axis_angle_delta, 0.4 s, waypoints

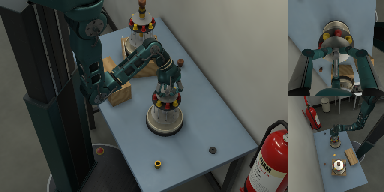R 283 216 211, 0 0 -100, -100 -7 0, 23, tips 0 -21 150, 16 9 150, -17 10 150. Base. Camera 619 -771 1503, -25 56 -79, 91 42 1

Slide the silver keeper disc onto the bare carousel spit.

position: 3.6 -0.2 2.7; rotation: 0.00 0.52 0.85 0.6; gripper: 4.2; thumb: 0.0 -0.8 0.3; index: 0.9 0.5 0.4; middle: -0.8 0.5 0.3
base: 0.0 0.0 0.0
